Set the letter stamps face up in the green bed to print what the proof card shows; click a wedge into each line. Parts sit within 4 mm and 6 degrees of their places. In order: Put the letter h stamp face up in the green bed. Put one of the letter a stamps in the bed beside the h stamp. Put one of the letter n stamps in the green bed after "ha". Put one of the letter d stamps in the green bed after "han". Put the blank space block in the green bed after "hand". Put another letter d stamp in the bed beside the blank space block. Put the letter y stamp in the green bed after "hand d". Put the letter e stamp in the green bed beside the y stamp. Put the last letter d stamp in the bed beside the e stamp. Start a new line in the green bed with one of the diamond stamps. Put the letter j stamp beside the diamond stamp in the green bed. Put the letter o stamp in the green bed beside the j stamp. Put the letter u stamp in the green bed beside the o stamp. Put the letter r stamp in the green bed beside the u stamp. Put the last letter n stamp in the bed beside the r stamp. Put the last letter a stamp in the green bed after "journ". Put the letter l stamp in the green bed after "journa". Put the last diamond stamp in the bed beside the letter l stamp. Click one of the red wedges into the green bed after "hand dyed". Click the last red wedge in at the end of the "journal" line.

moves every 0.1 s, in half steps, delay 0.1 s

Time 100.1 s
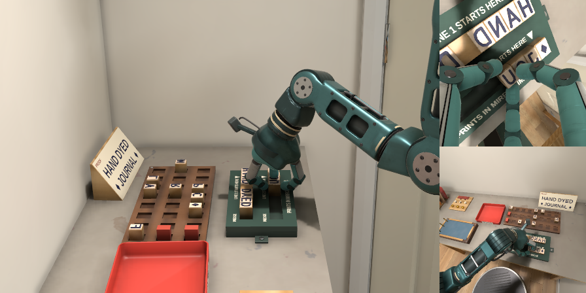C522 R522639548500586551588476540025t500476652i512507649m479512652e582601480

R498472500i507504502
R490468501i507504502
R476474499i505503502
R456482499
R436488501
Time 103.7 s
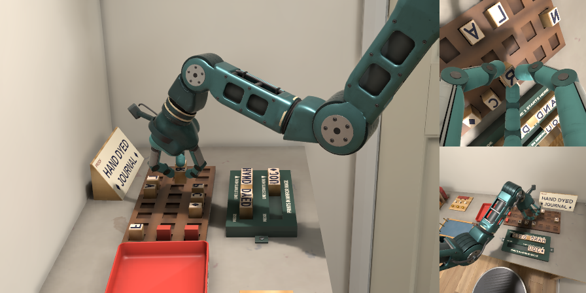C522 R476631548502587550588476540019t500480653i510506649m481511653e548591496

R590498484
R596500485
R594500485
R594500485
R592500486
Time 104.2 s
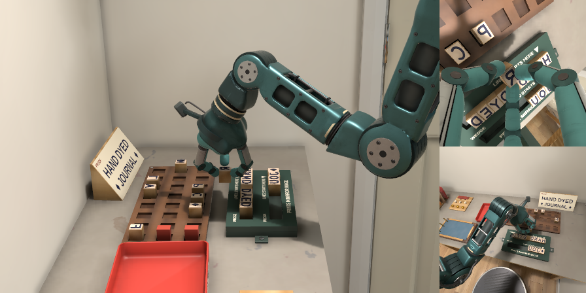C522 R499630544501587550588476540019t500480653i510506649m481511653e566598489

R584500485
R572502488
R553508492
R533514496
R516518498
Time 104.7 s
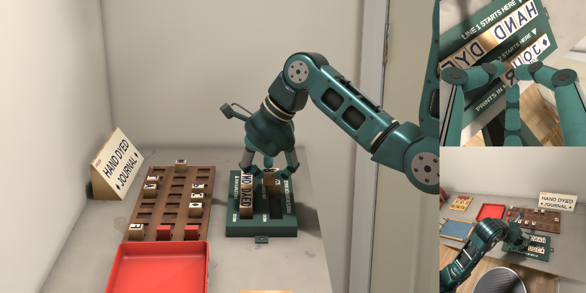C522 R520630541501587550588476540019t500480653i510506649m481511653e581601480

R504518498
R500512500
hold
hold
hold
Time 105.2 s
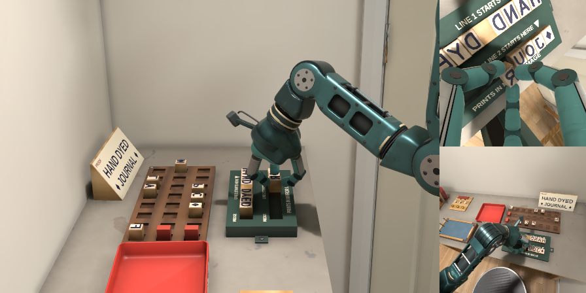C522 R522633540502587550588475540019t500480653i510506649m481511653e583601478

R504508504502500516500
R507514507506498533500
R509514507507500531500
R508510503504500519500
R504508502500500502500
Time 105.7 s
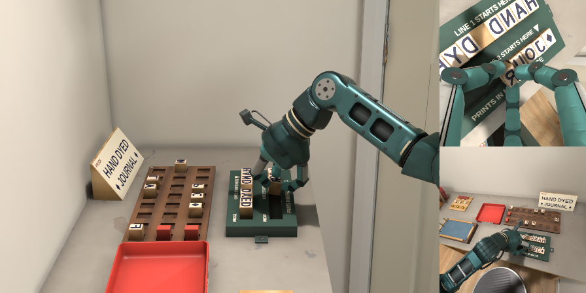C522 R522636542487584552591490539019t500480653i510506649m481511653e589600472

R500506502499500490500
R494506501499500478500m509496496
R490508501499500472500t500504498m507497497
R491510505499500478500t500501499m502499499
R495510507499500488500t500499500m499500500
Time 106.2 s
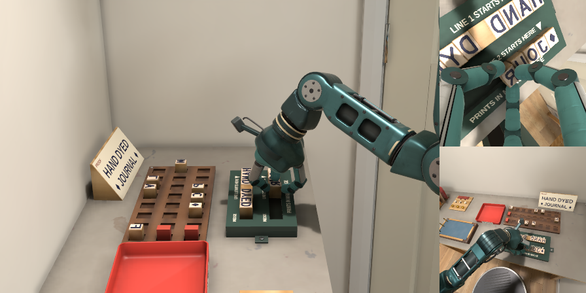C522 R522638542499585552589477540019t500480653i510506649m481511653e586601475

Rt500499500i501501500m499501500
Rt500498500i502501500m498501500
Rt500498500i503502500m498501500
R500498500t500496500i506504501m496502500
R500484500i508505502m498501500
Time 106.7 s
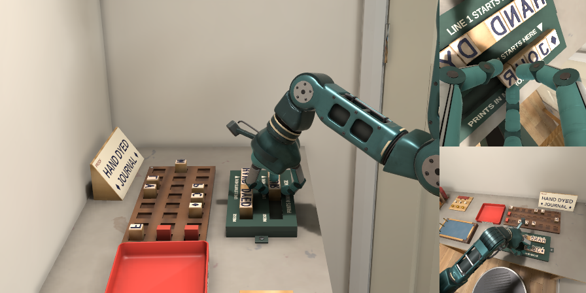C522 R522639543501586552588475540025t500477653i512507649m478512653e584601477

R498470502i508504503
R491468507m501500500
R482476514i504502502
R465484526500500502500
R447488540
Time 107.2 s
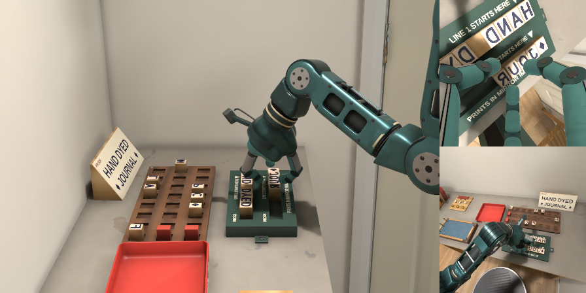C522 R519632545501586552588475540034t500474653i521512652m477513653e581601480

R434494549498498502500
R427498554498498502500
R425500558500500504500
R423500558500500504500
R423500556500498504500
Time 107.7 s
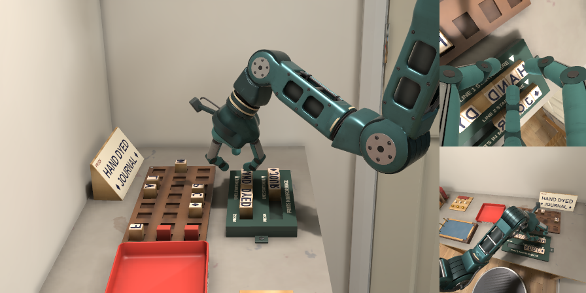C522 R503632557500586551588477540035t500474653i522513653m477513653e566598493

R423498556500498504500
R425498556
R425500556500500504500
R432504551
R441508544500498504500
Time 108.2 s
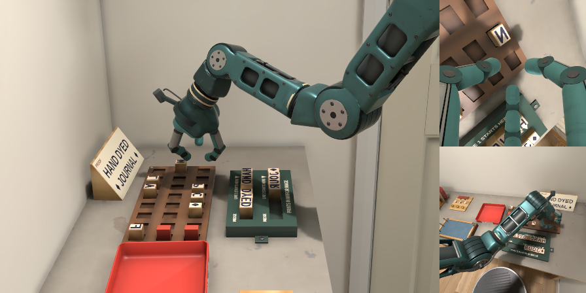C522 R481632573497587550589479541035t500474653i522513653m477513653e549588507

R458514531
R476518519
R489514509
hold
hold
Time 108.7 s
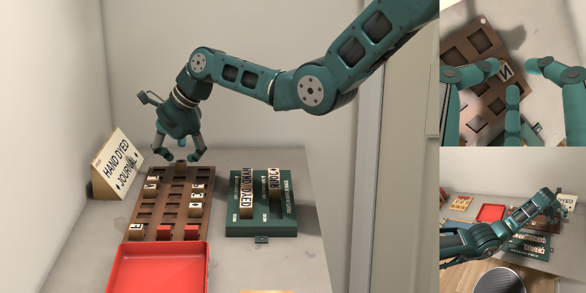C522 R473635579496587550589480542035t500474653i522513653m477513653e541580515

hold
R500510500
R498520500
R498522500
R500518500t500504500i497498500m503498500
R500512500t500509500i492496500m508495500
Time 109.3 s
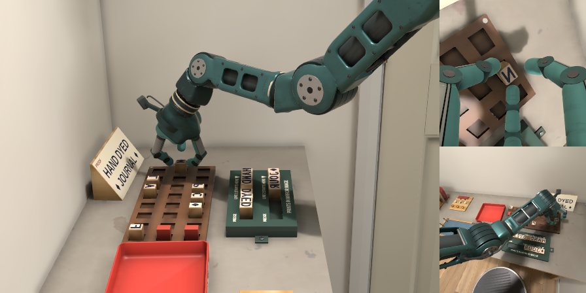C522 R473638579496587550589480542035t500474653i522513653m477513653e541580515

R500506500t500503499i497498499m503498499
R500502500t500506498i493496497m508496497
Rt500505497i494497497m508495496
Rt500507498
R500498500t500506498
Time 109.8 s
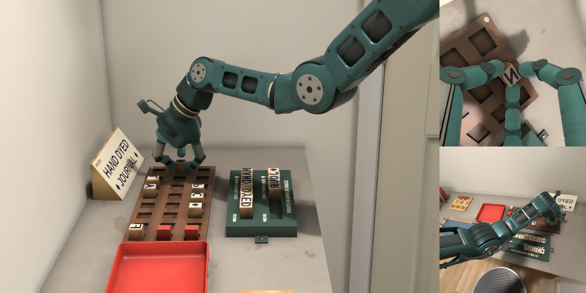C522 R473640580496587550589481542023t500479652i514508651m482511652e541579515

R500486500
R502472498
R509458491
R518452482
R536462468
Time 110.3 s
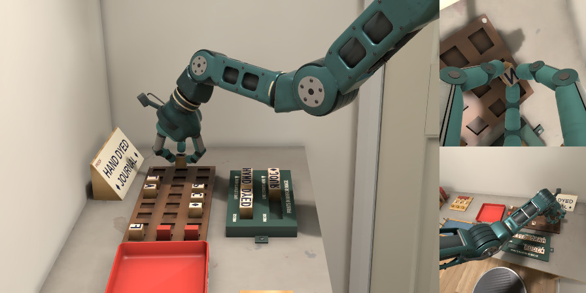C522 R473635579495587550589481542020t500479652i512507650m482511652e542581514

R552480454
R565494441500502500500
R572498434
R576500430
R578502430
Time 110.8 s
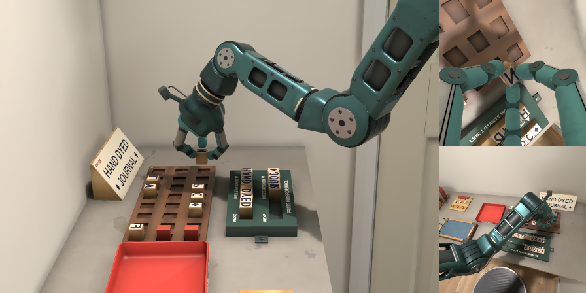C522 R487630566495586550589481541020t500479652i512507650m482511652e554592503

R578502430
R576502430
R574500430
R574500430
R570500437
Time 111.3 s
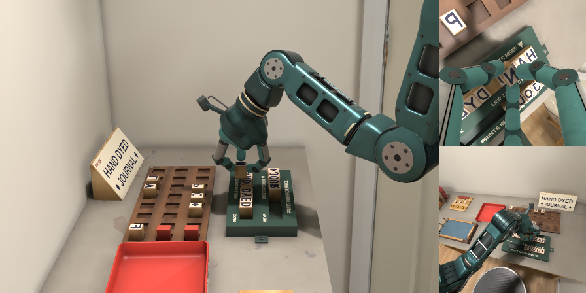C522 R507630548495586550589481541020t500479652i512507650m482511652e573600486

R560502447
R543508463
R527514477
R511518489
R504518496
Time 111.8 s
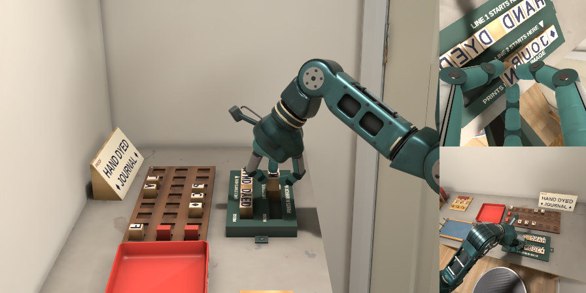C522 R521631536495586550589481541020t500479652i512507650m482511652e587601475

R500512500
hold
hold
hold
R495506506502500482500
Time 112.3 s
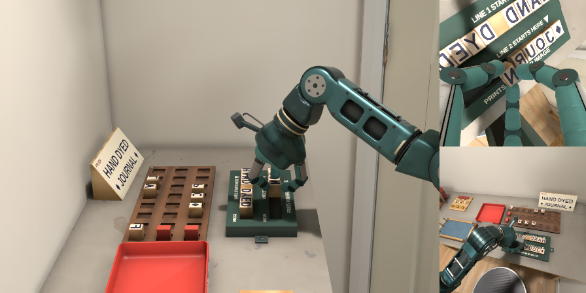C522 R522633535496586550589481541020t500479652i512507650m482511652e588601474

R491512509504498468500
R489514507501498470500
R494512503500500484500
R498508502500500498500
R500504500501500510500
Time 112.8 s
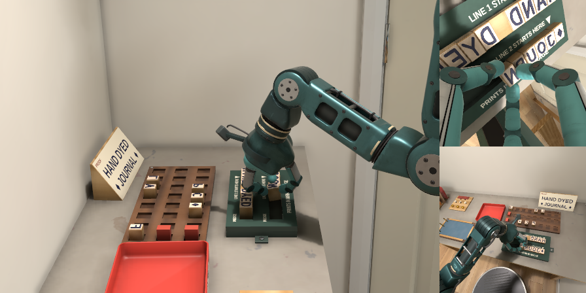C522 R520636537511585551584464541020t500479652i512507650m482511652e581601479

R506504499499500522500
R510508501501500528500t500504499m505496498
R509510505501500522500t500501499m502499499
R505510507501500512500t500499500m499500500
R502506504t500499500i501501500m499501500
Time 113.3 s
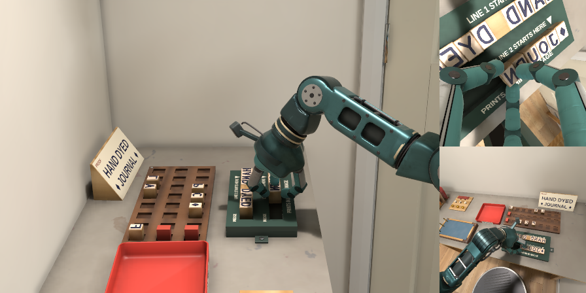C522 R522638537496585552589479541021t500479653i512507650m481511653e588601474

Rt500498500i502501500m498501500
Rt500498500i503502500m498501500
R500498500t500496500i504502501m497502500
R500484500t500498500i506503501m498501500
R498472500i506504502
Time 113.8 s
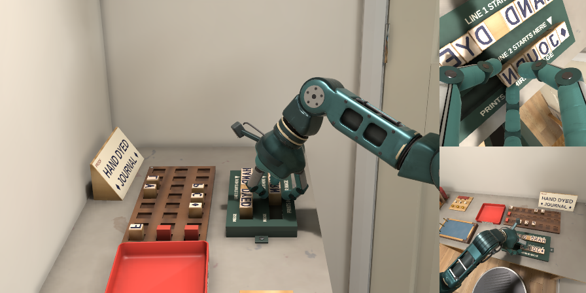C522 R522638538495586552589480541029t500475653i515509650m478513653e589601473

R488470503i506503502
R475474505
R455482509498502498500i503502501
R434488513496502496500
R414494514495502493500
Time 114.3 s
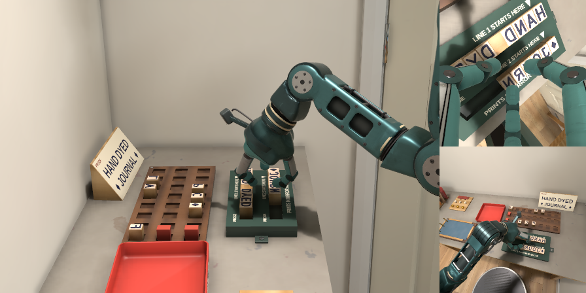C522 R515632539497586551589479541034t500474653i521512652m477513653e584601478

R403498517493500493500
R399500519493500495500
R401500517494500495500
R401498517494502495500
R401498517494502495500
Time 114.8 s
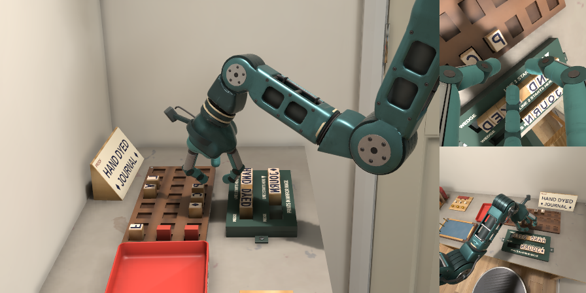C522 R490632543503589546588476541035t500474653i522513652m477513653e561597491

R401498517494500495500
R403500517494500495500
R412504516494500497500
R424508513494500497500
R447516510496500498500
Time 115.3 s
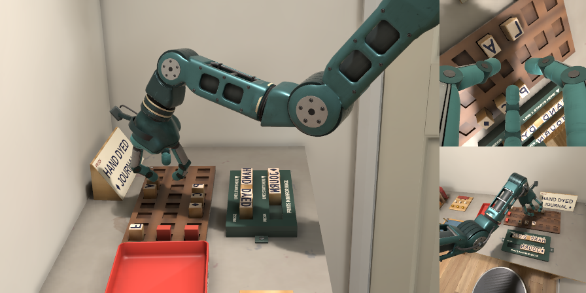C522 R465632548507590542587474541035t500474653i522513652m477513653e537584501

R465520506
R486516502498500500500
R496506500
hold
hold
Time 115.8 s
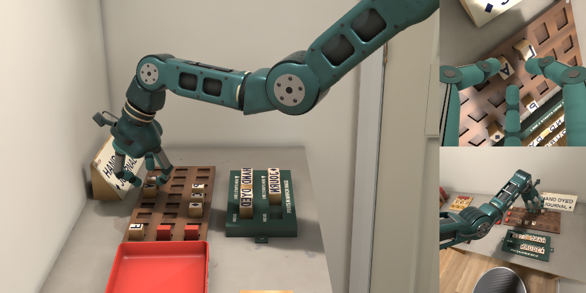C522 R459635549509591540587473541035t500474653i522513652m477513653e529576504

hold
R500512500
R498522502
R498522502
R500516502t500504500i498499500m503498500
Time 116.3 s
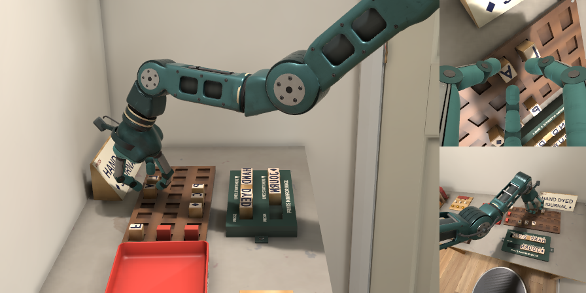C522 R459638549509591540587474541035t500474653i522513652m477513653e529576504

R500512500t500509500i493496500m508495500
R500506500t500504499i497498499m503498499
Rt500504498i494497498m506496497
R500502500t500504497i495497497m508496496
Rt500506498i494497498
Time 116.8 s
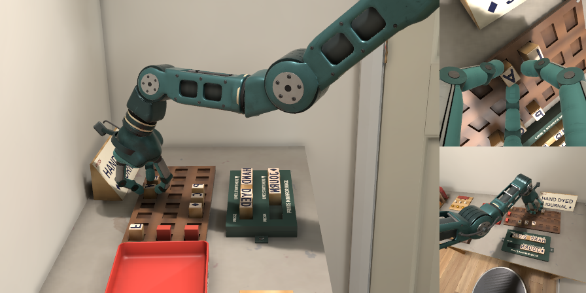C522 R459640549509591540587474541025t500479652i517510651m481511652e528575505

R500498500
R500486500
R502472500
R502458498502500502500
R504452498503498506500
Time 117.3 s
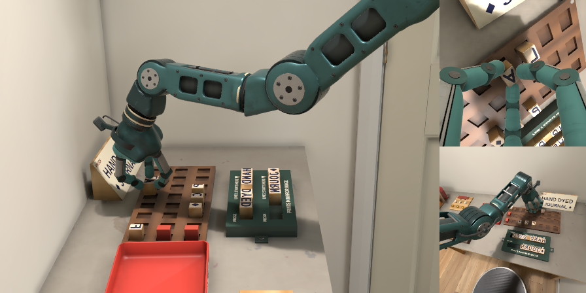C522 R459636549508591540587474541021t500480652i512507650m481511652e529575504

R504462496505494509500
R508480497507490511500
R508494497509488513500
R508500499509488513500
R504502498505492511500
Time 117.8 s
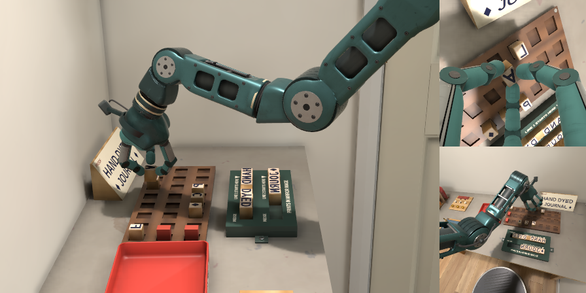C522 R460630548496589546586480546021t500480652i512507650m481511652e535582502

R502502498503494506500
hold
R500500500
hold
hold
hold
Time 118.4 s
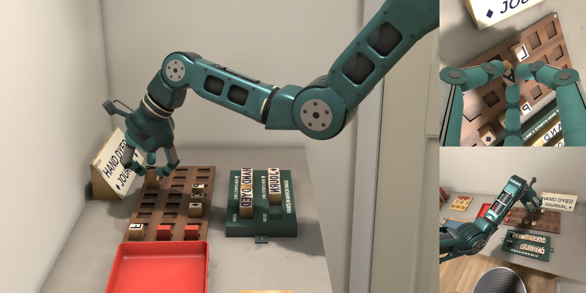C522 R460630548491588547585482549021t500480652i512507650m481511652e539585500

hold
R500502500
Re502488498
Re504478498
Re504472498
Re504470498
Re502464498
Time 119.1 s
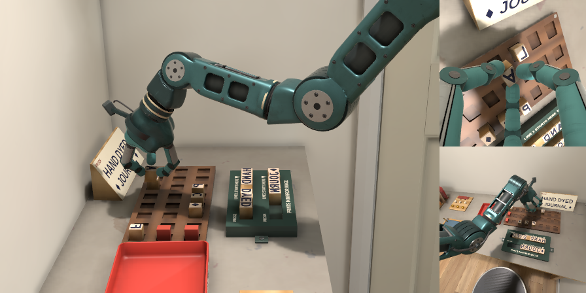C522 R460630548491588547585482549021t500480652i512507650m481511652e539581500

Re502460498
Re500458500
Re500458500
Re498458502
Re496458502
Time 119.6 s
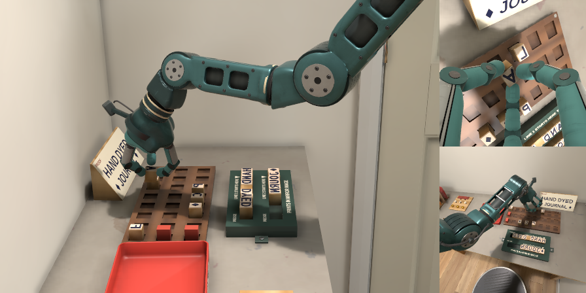C522 R460630548491588547585482549021t500480652i512507650m481511652e539571500

Re496456502
Re494454503
Re491452505
Re489452505
R500498500e491460505
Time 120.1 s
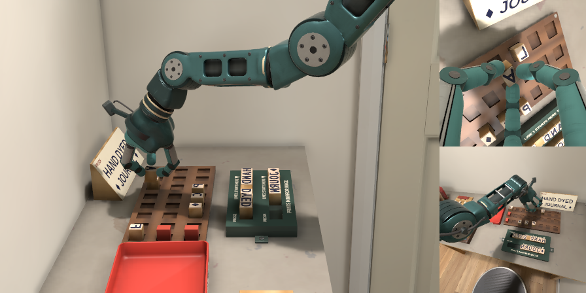C522 R460630548491588547585482549021t500480652i512507650m481511652e537559501

Re494470503
Re496480502
hold
hold
R500498500
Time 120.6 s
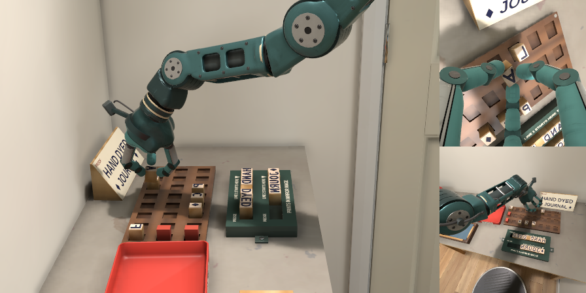C522 R460630548491588547585482549021t500480652i512507650m481511652e535552502

hold
hold
R508496497507490509500
R517494494513478514500
R533496490513460508500
R542494489510446497500
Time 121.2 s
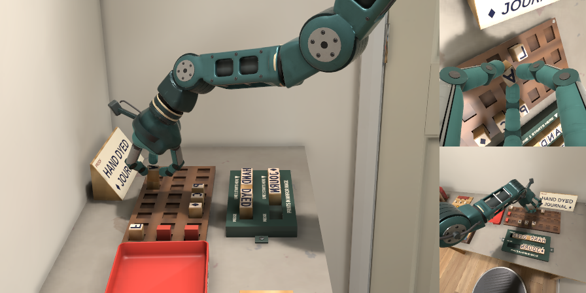C522 R462629548481584550580484557021t500480652i512507650m481511652e542557500

R552496486510434485500
R556498486510428479500
R558500485513426475500
R558500483513426475500
R558498483513424473500
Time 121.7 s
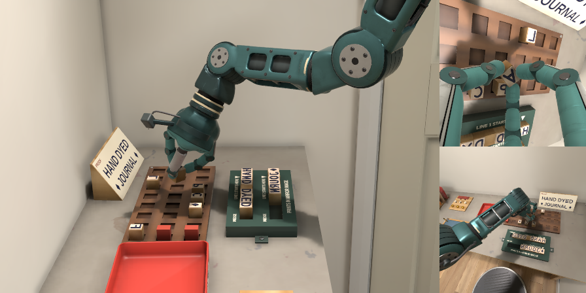C522 R476628544464584541530468590021t500480652i512507650m481511652e554563498

R560498483515422474500
R560498485515424476500
R560500485515424478500
R558500486516422480500
R558500485516420482500
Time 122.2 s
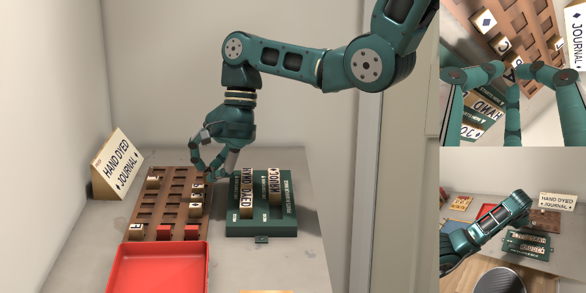C522 R491628539458587525460457581021t500480652i512507650m481511652e559565497

R558500485516420484500
R558500485516422486500
R558500485517420490500
R558500483515420492500
R556502482511420491500
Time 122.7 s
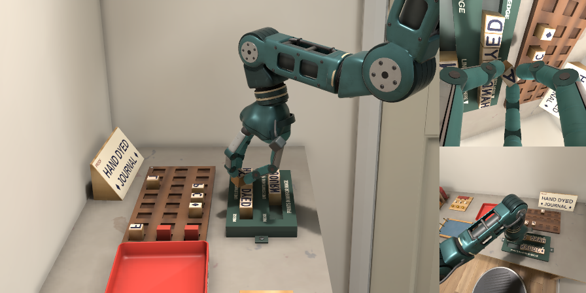C522 R506628534456590507414456526020t500480652i512507650m481511652e566568493

R554502484505418489500
R550504488494422485500
R541506491482430480500
R527514495469444470500
R514522498464460466500
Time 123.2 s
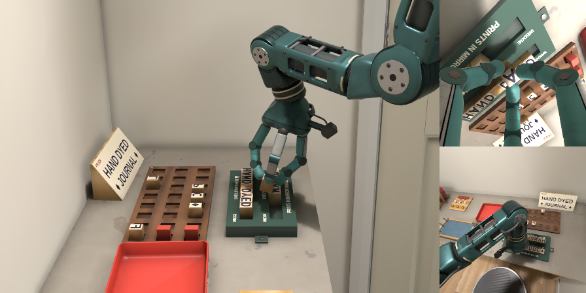C522 R519629530470593480411465471020t500480652i512507650m481511652e569569492

R504522498475478475500m506495498
R502518498
R502510498
hold
R500500498
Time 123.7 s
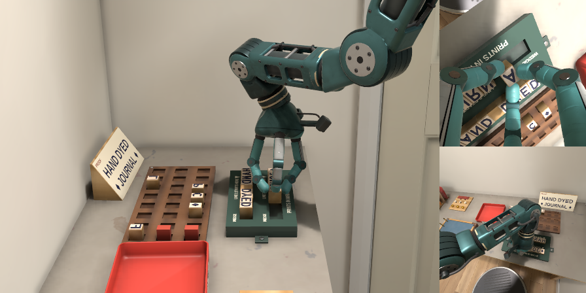C522 R521634529491591460413474459021t500480652i512507650m481511653e559564501

hold
hold
Rt500506497m506495497
R500500500
R500500500
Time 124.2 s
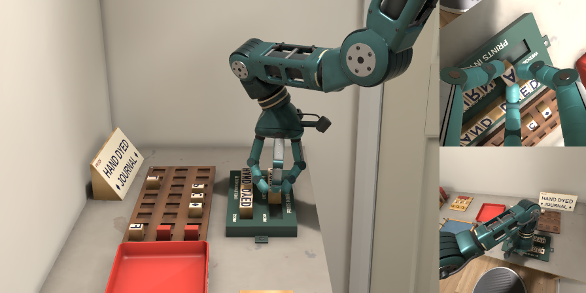C522 R521634529491591460413474459020t500480652i512507650m481511653e559564501

hold
hold
R495506506500500484500
R493512507499498470500
R493512507501498472500
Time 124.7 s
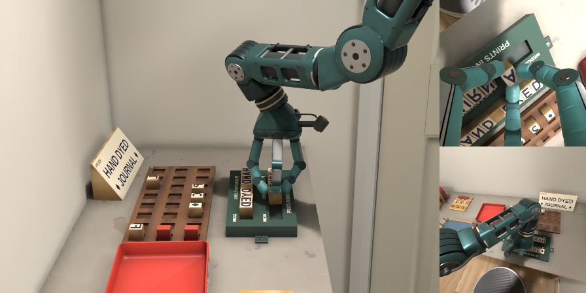C522 R521635530498592460411480459020t500480652i512507650m481511653e556563502

R496510504502500484500
R498506502500500498500
R500504500501500510500
R506506499501500522500
R510508499501500528500
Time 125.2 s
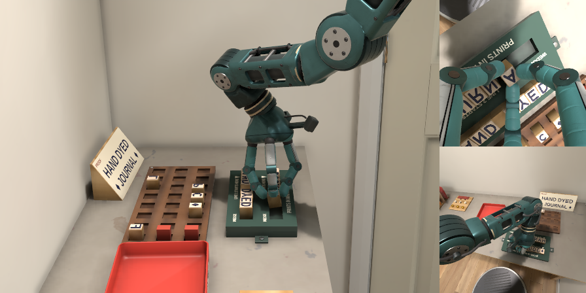C522 R520637531503592460410485459020t500480652i512507650m481511653e549559506

R508510503501500522500
R505510509501500512500t500504499m505496498
R501506508t500501500m502499499
R501504506t500499500m499500500
Ri501501500m499501500
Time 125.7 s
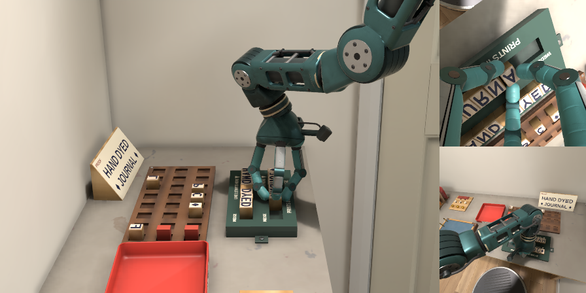C522 R521639532490591461413473459021t500479652i512507650m481511653e558563503

Rt500498499i502501500m498501500
R500500500t500498500i503502500m498501500
R500496500t500497500i503502501m497502500
R500484500i505503501m498501500
R500472500502502500500i506503501
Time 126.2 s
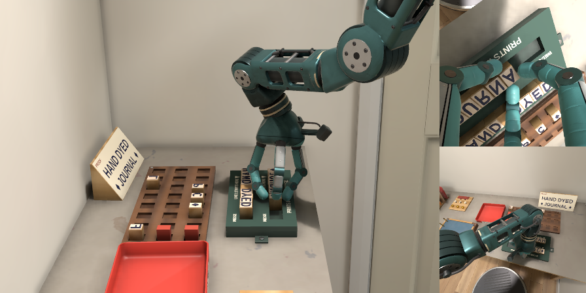C522 R522638532490591461413473459028t500476652i515508650m478513653e557563503

R494468501508510503500i506503502
R488470503515524508500t500499500m500500499
R475476507525544513500i503502501
R464482512528562517500i502501501
R454488515526576521500
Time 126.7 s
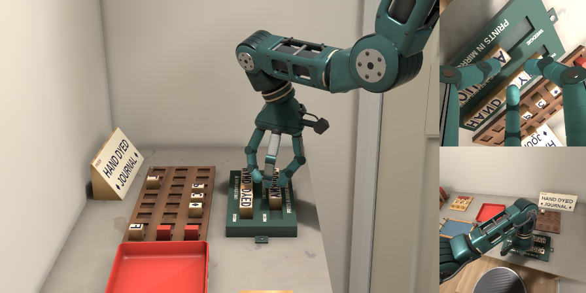C522 R517631534477595478407472476034t500475652i521512652m477513652e562566498

R447492520520586522500
R443496522510588519500
R443500524498586516500
R441500525490584513500
R440500527486584513500
